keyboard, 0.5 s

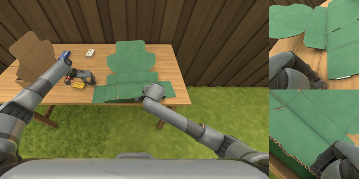R 75 603 365, 4 100 -7, -12 7 99, 0, tips 17 39 121, 24 54 123, 6 55 122, -13 53 119. L -330 626 516, 7 100 4, -85 8 -53, 0, tips 33 -49 119, 26 -71 129, 6 -58 127, -13 -57 123. Base. Head 0 54. Camera 644, 0 81 59, 100 0 0

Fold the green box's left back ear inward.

R> w1 L> z27 thumb 6 -40 -36 index 4 -36 -24 middle 0 -62 -31 ring -7 -73 -28
